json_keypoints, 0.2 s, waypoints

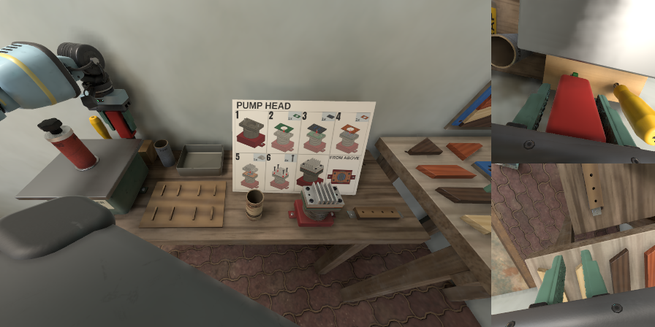R 566 -347 1008, 0 1 -100, 92 39 1, 22. L 483 626 941, -1 0 -100, -40 91 0, 57. Base. Head 24 47. Camera 192 32 1297, 62 28 -73, 41 -91 0
{"right": {"points": [565.9, -347.6, 1127.5, 547.0, -354.8, 1007.4, 585.3, -338.3, 1007.6]}, "left": {"points": [483.2, 625.6, 1060.6, 467.0, 661.1, 940.7, 498.2, 590.4, 940.4]}, "base": [0.0, 0.0, 0.000], "head": [0.419, 0.821]}

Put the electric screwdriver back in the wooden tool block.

{"right": {"points": [565.6, -348.6, 1126.4, 547.6, -355.9, 1006.1, 585.7, -338.9, 1006.6]}, "left": {"points": [481.8, 625.2, 1060.2, 465.9, 663.2, 940.3, 498.6, 588.2, 940.1]}, "base": [-0.2, -0.2, 0.000], "head": [0.406, 0.810]}
